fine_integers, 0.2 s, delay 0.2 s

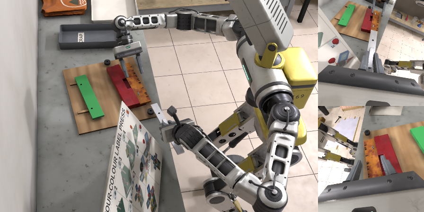R 488 -228 76, -21 73 -65, 96 28 0, 56. L 404 107 148, 21 -76 -62, -96 -27 0, 14. Base. Camera 616 981 1314, -13 -63 -77, -99 14 5
48804,-22792,7599,-14267,-18900,-6547,5567,40432,10672,14765,19322,-14722,9422,1356,0,0,0

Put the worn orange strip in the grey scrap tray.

48669,-22095,5124,-14224,-19071,-6514,5567,40417,10666,14855,19308,-14722,9440,863,13,9,-3
